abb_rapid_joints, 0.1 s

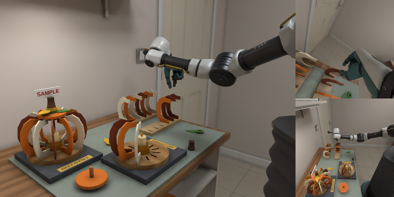R joints 34 53 54 -1 -107 95, 305 -747 196, -6 -6 -100, -69 -72 9, 6, tips 15 31 125, 15 62 126, 6 43 74, -10 40 66, -21 39 60. Torso joints 449. Base. Camera 429 388 422, 0 -97 -25, -100 0 1
MoveAbsJ [34.5,53.1,53.9,-0.6,-106.9,94.9], vmax, fine, tool0;
g_MoveTo 6.5;
Set_thumb [15.0,31.2,124.7];
Set_index [15.2,62.4,125.7];
Set_middle [5.9,43.1,73.9];
Set_ring [-10.1,40.2,65.9];
Set_little [-21.3,39.2,59.5];
Set_torso [449.5];
Set_base [0.0,0.0,0.0];

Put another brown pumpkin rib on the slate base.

MoveAbsJ [34.7,53.1,53.4,-0.7,-106.6,94.8], vmax, fine, tool0;
Set_thumb [15.0,31.3,124.7];
Set_index [15.0,62.3,125.7];
Set_middle [5.7,43.2,74.0];
Set_ring [-10.1,40.3,66.0];
Set_little [-21.0,38.7,59.2];
